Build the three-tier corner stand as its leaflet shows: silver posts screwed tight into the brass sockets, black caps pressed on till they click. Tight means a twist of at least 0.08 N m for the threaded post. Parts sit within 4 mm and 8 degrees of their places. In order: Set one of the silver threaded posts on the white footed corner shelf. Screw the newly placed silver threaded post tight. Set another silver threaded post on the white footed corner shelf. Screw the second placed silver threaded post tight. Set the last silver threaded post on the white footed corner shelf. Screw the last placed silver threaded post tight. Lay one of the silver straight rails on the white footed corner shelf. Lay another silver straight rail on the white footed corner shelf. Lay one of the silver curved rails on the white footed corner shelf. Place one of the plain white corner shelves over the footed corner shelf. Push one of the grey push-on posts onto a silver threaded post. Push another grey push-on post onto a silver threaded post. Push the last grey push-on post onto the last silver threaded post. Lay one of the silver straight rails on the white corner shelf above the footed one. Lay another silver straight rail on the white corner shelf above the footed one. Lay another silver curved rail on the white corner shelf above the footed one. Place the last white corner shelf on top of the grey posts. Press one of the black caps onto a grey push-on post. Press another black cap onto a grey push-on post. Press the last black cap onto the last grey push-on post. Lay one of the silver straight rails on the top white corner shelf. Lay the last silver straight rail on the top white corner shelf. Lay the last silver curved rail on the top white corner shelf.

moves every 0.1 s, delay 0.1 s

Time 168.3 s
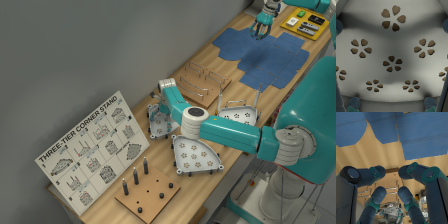C551 R610767593476595480494478403026t500480623i520500623m500519623r480500623e693726590 L498810499500600500488500599126t500577619i575500620m500425620r424500620e523737433

L501481500
L500476500
L500477500
L500485500
hold
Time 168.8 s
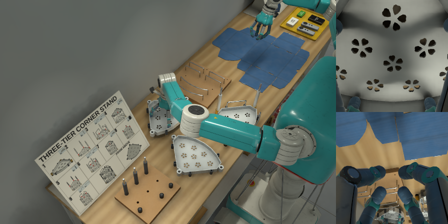C551 R610767593476595480494478403026t500480623i520500623m500519623r480500623e693726590 L498801499500600500488500599126t500577619i575500619m500425621r424500620e522733432

L501498499
hold
L501496499
L501489500
L500480500
L501467500
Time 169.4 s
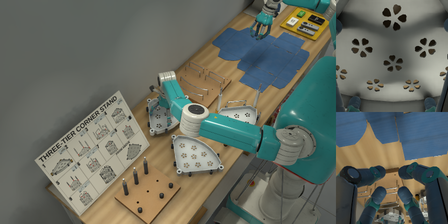C551 R610767593476595480494478403026t500480623i520500623m500519623r480500623e694726590 L498799499500600500488500599126t500578619i576500619m500426621r423500620e522731432

L503455500
L508448499
L516445498
L529449496
L539457495
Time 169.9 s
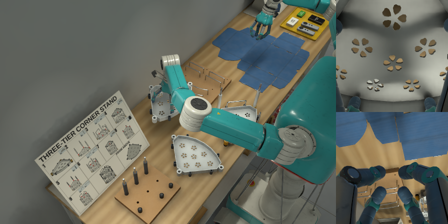C551 R610767593476595480494478403026t500480623i520500623m500519623r480500623e694726590 L503774498500600500488500599126t500578619i575500619m500426621r424500620e522719429

L548467494e503475490
L553476494e504478492
L556480493500499499500e504483495
L557482493e505484499
L557483493e507483502
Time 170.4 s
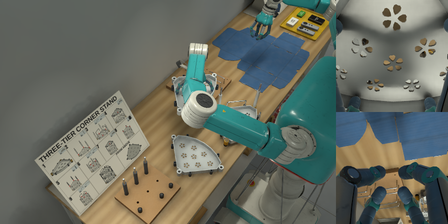C551 R610767593476595480494478403026t500480623i520500623m500519623r480500623e693726590 L530760495500600500487500599126t500578619i575500619m500426621r424500620e524706423

L557483494e508484506
L557483494499499499500e510484509
L557483493e512483512
L557485493e513484514
L555489493e514485516
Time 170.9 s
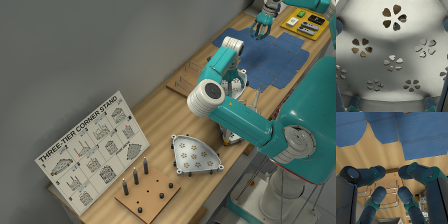C551 R610767593476595480494478403026t500480623i520500623m500519623r480500623e693727590 L561752492500600499486501599126t500578619i575500619m500426621r424500620e529697427

L545506494500500499500e510494517
L532522496e505504517
L517524497e501508512
L506518498e499508507
L502508499e499505503
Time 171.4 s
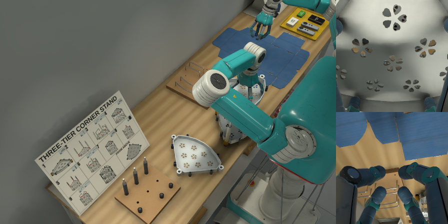C551 R610767594476595480494478403026t500480623i520500623m500519623r480500623e693726590 L579760490500600499486502599126t500578619i575500619m500426621r424500620e533695435

Le500502501
L500499500
L500498500
hold
hold
L500500500
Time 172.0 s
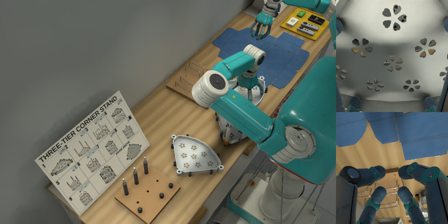C551 R610767593476595480494478403026t500480623i520500623m500519623r480500623e693726590 L579762491501600499486501599126t500578619i575500619m500425621r424500620e533696436

L500502500
L500503499
L501502499
L501502500
L501503500
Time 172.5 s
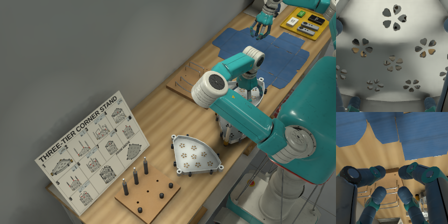C551 R610767593476595480494478403026t500480623i520500623m500519623r480500623e693726590 L579764491501600499486501599126t500578619i575500619m500426621r424500621e532697436

L501504499
L501505499
hold
hold
hold
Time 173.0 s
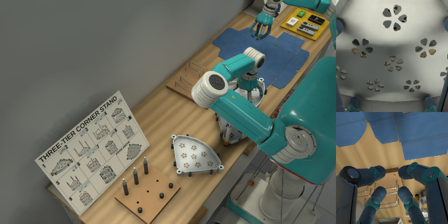C551 R610767593476595480494478403026t500480623i520500623m500519623r480500623e693726590 L579765490500600500485500599126t500578619i575500620m500425621r424500620e532698437

L500500500
L500497500
L500493500
L500491500
L500493500
hold
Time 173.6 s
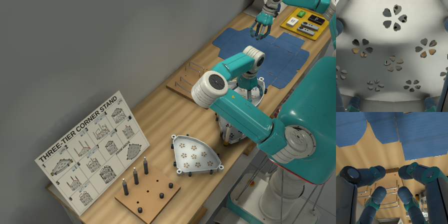C551 R610767593476595480494478403026t500480623i520500623m500519623r480500623e693726590 L579763491501600499486501599126t500578619i575500620m500426621r424500620e532697436

hold
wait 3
L502498499
hold
L501498499
hold
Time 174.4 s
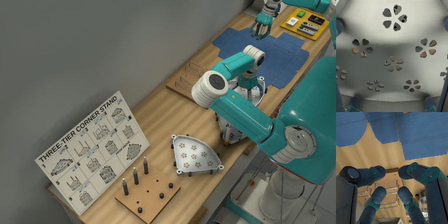C551 R610767593476595480494478403026t500480623i520500623m500519623r480500623e693726590 L579763491501600499486501599126t500578619i575500620m500426621r424500620e533697436

hold
L501499499500501499500
L500501499
L500502499499500499500
L501502499
L501503500500500500500
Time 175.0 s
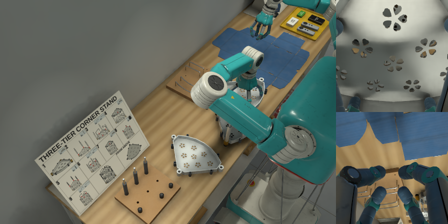C551 R610767593476595480494478403026t500480623i520500623m500519623r480500623e693726590 L579764490502600498487503599126t500578619i575500620m500426621r424500620e532698436

L501504499
L500505500
L500505500
hold
hold
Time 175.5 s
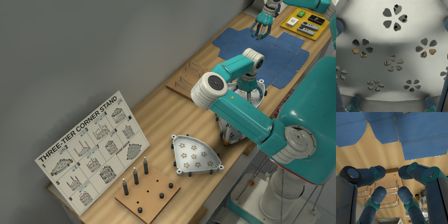C551 R610767593476595480494478403026t500480623i520500623m500519623r480500623e693726590 L579766490502600498487502599126t500578619i574500620m500426621r424500620e532699437

hold
L500504501
L500510500
L500514500
L500515500
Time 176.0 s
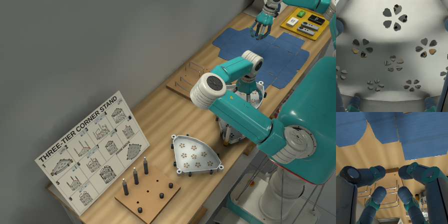C551 R610767593476595480494478403026t500480623i520500623m500519623r480500623e693726590 L579770490502600498487503599126t500578619i574500620m500426621r424500620e531701438

L500514500
L500511500
L500506500
hold
hold
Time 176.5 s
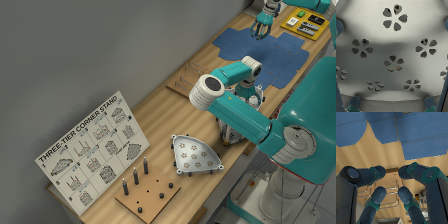C551 R610767593476595480494478403026t500480623i520500623m500519623r480500623e693726590 L579776490501600498486502599126t500578619i574500620m500426621r424500620e531704439

hold
hold
hold
Lt500490504i483500504m500513502r514500503
L500499500t500481504i480500503m500517502r518500502
hold
